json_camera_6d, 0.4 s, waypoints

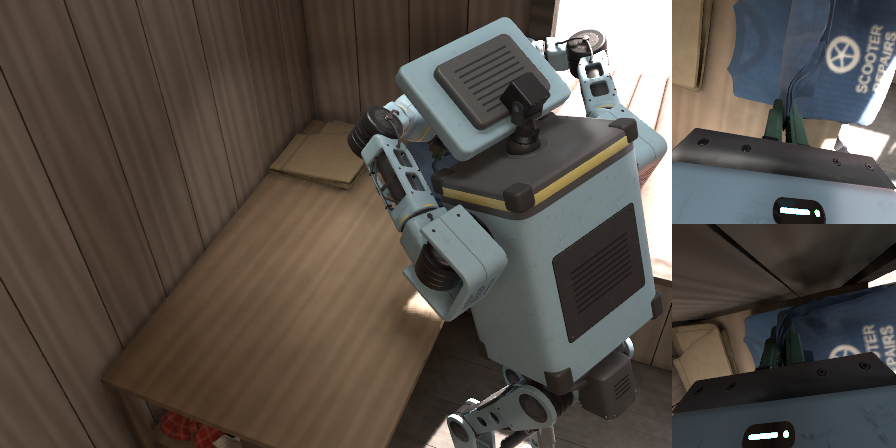R 363 -329 2146, 6 42 91, 91 35 -22, 7. L 280 -191 2004, 5 43 90, 91 35 -22, 6. Base. Camera 1402, -8 -74 -67
{"right": {"position": [0.363, -0.329, 2.146], "rotation": [0.411, -0.839, 0.357, 0.909, 0.350, -0.225], "gripper": 0.007}, "left": {"position": [0.280, -0.191, 2.004], "rotation": [0.409, -0.832, 0.375, 0.911, 0.351, -0.215], "gripper": 0.006}, "base": [0.000, 0.000, 0.000]}

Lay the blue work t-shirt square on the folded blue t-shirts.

{"right": {"position": [0.306, -0.298, 2.213], "rotation": [0.356, -0.859, 0.369, 0.916, 0.242, -0.322], "gripper": 0.005}, "left": {"position": [0.224, -0.160, 2.070], "rotation": [0.371, -0.844, 0.388, 0.912, 0.253, -0.323], "gripper": 0.002}, "base": [0.000, 0.000, 0.000]}
